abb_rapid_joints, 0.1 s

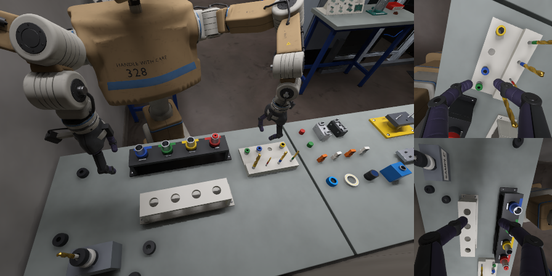R joints 135 17 -123 89 -74 42 -11, 416 -209 291, 0 0 -100, -97 23 0, 52, tips 0 -35 146, 0 34 146. L joints 116 36 -129 88 -67 22 -33, 438 345 137, -1 -1 -100, 99 14 -1, 35, tips 0 26 146, 0 -25 146. Torso joints 549. Base. Camera 752 -91 738, -53 27 -81, 43 90 2
T_ROB_R: MoveAbsJ [135.1,16.6,-122.7,88.8,-73.8,42.5,-10.7], vmax, fine, tool0;
T_ROB_R: g_MoveTo 52.5;
T_ROB_R: Set_thumb [0.0,-34.7,145.8];
T_ROB_R: Set_index [0.0,34.4,146.4];
T_ROB_L: MoveAbsJ [115.9,35.8,-129.1,87.8,-66.7,21.5,-32.5], vmax, fine, tool0;
T_ROB_L: g_MoveTo 34.9;
T_ROB_L: Set_thumb [0.0,26.1,145.7];
T_ROB_L: Set_index [0.0,-25.5,146.2];
Set_torso [548.8];
Set_base [0.0,0.0,0.0];

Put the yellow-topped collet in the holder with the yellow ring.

T_ROB_R: MoveAbsJ [135.2,16.5,-122.8,88.7,-73.9,42.7,-10.9], vmax, fine, tool0;
T_ROB_R: g_MoveTo 52.6;
T_ROB_R: Set_thumb [0.0,-35.2,145.9];
T_ROB_R: Set_index [0.0,34.2,146.3];
T_ROB_L: MoveAbsJ [111.7,37.6,-130.1,76.4,-67.4,22.3,-44.2], vmax, fine, tool0;
T_ROB_L: Set_index [0.0,-24.7,146.1];
Set_base [-0.1,0.0,0.0];
